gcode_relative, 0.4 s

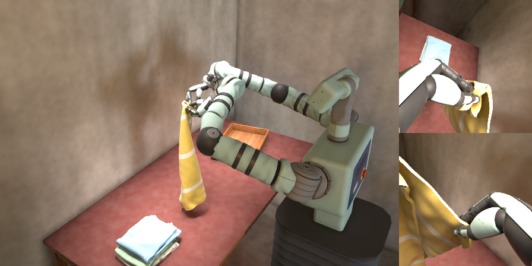R 643 -20 471, -15 53 -84, 92 39 8, 0, tips 13 32 106, 19 42 105, 4 42 106. L 563 106 535, 95 -13 -27, 9 -73 67, 0, tips 15 -29 106, 18 -43 106, 3 -38 104. Base. Camera -215 1124 1151, 51 -70 -50, -82 -57 -2

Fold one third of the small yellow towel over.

T1 G91 G1 X0.6 Y-8.8 Z4.9 A-2.5 B-1.8 C1.0 S0.0
T2 G91 G1 X0.7 Y0.4 Z-6.0 A14.0 B2.8 C-5.0 S0.0
